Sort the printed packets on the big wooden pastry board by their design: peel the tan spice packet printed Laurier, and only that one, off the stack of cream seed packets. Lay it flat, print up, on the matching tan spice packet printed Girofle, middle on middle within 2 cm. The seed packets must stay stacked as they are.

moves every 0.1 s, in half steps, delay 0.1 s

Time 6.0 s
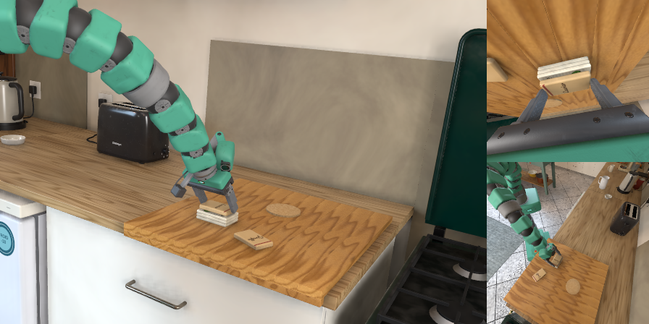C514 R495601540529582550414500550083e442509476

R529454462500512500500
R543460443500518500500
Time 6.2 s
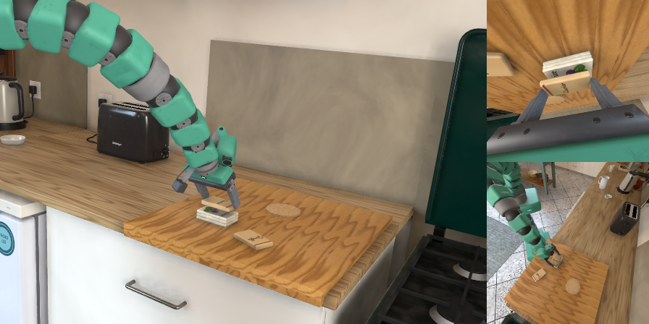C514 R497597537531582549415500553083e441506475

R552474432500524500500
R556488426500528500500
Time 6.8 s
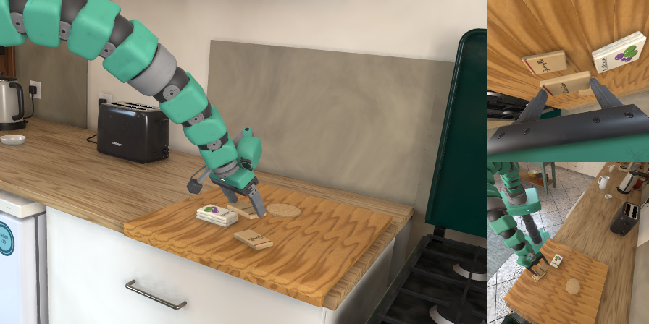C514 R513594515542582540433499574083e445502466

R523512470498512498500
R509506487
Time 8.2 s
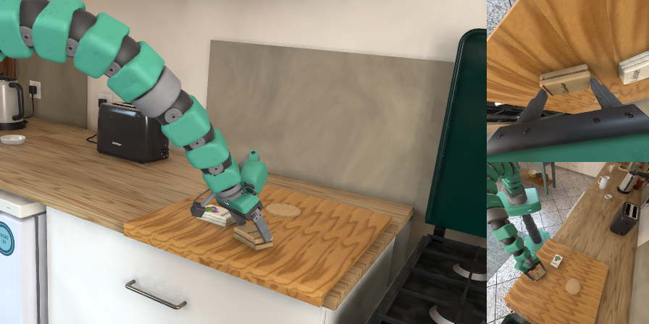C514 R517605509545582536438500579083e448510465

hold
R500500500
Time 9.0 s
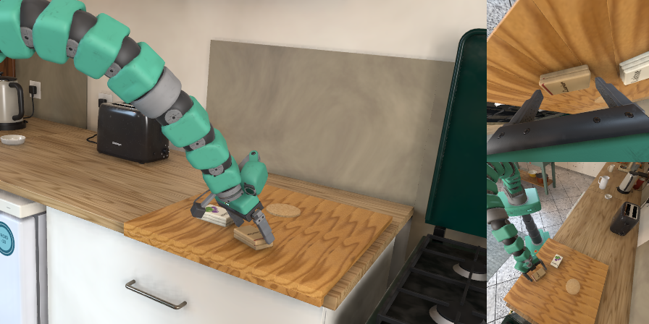C514 R517604509545582536438500579101e448510465

R490432495500500500509
R485422491
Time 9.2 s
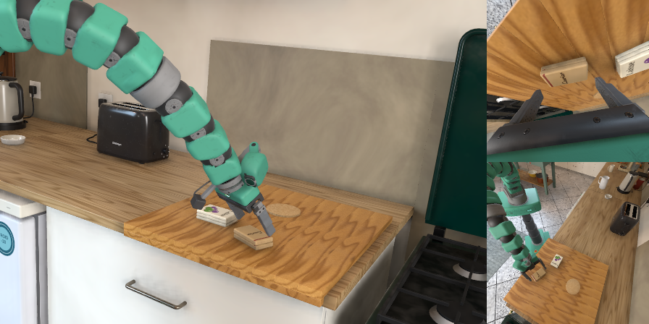C514 R516596508546582535439500579101e446503463

R481420488
R479416482
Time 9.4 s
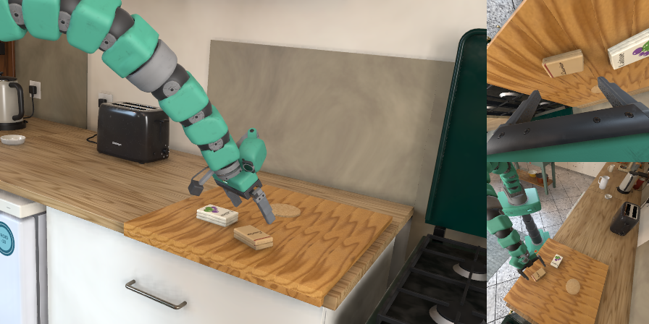C514 R515590507546582535439500579110e445499463

R477420482502498502500
R479440486
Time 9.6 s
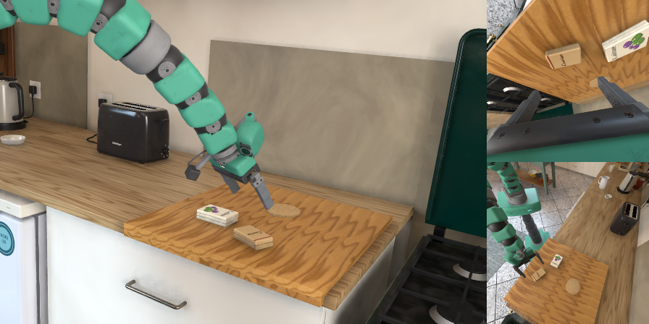C514 R513581505546582535439501579110e442492460

R485458491
R490482495
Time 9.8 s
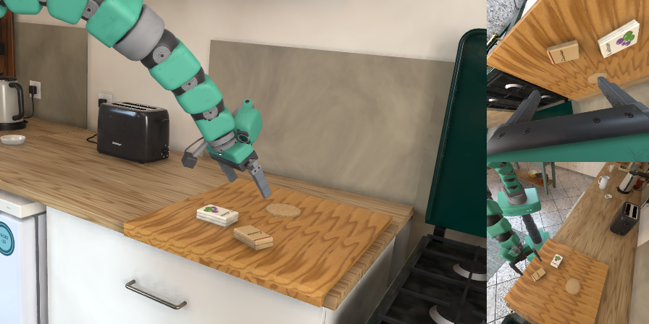C514 R511576504546581536439500579110e439487457

hold
R498498500
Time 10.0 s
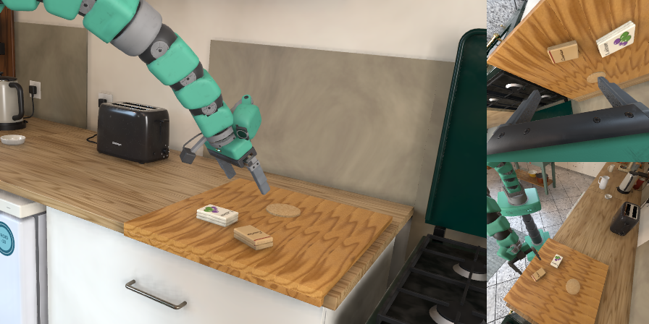C514 R510574504545582536438499579110e438486456

hold
hold
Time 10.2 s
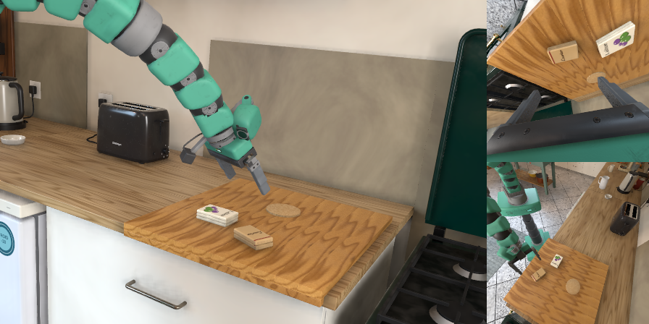C514 R510574504545582536438499579110e438486456

hold
hold
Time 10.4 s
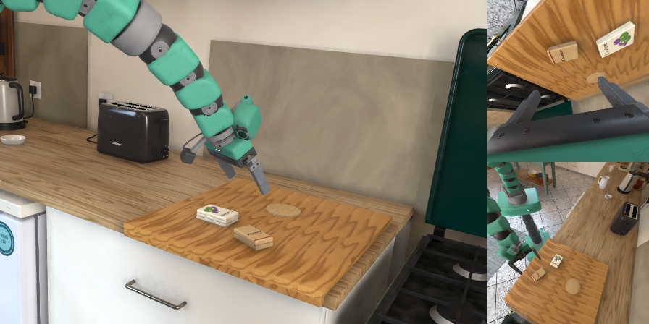C514 R510574504545582536438499579110e438486456

hold
hold
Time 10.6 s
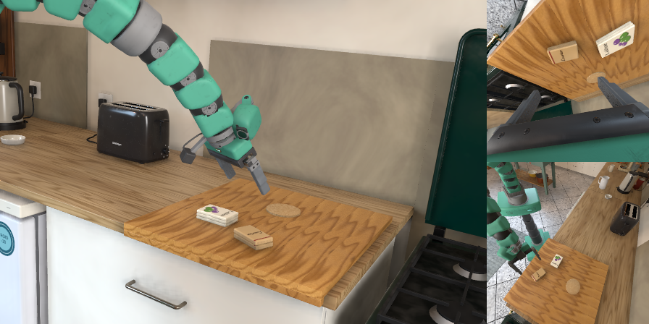C514 R510574504545582536438499579110e438486456

hold
hold
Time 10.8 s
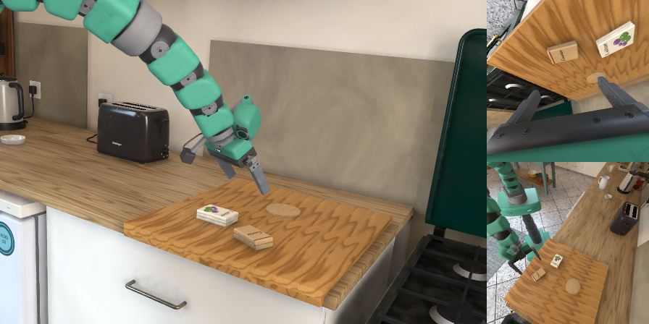C514 R510574504545582536438499579110e438486456

hold
hold
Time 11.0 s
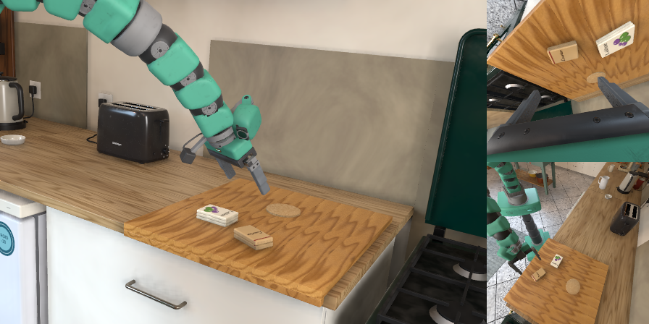C514 R510574504545582536438499579110e438486456

hold
hold
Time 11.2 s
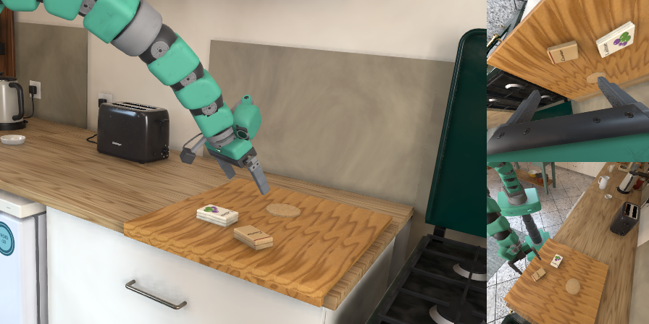C514 R510574504545582536438499579110e438486456

hold
hold
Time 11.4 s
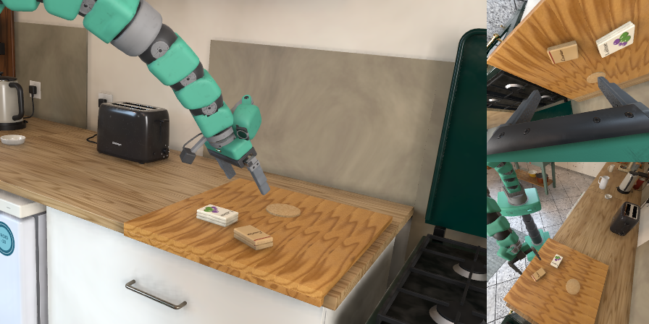C514 R510574504545582536438499579110e438486456

hold
hold
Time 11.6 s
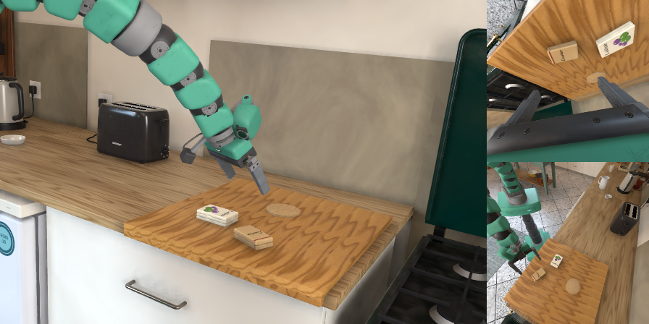C514 R510574504545582536438499579110e438486456

done
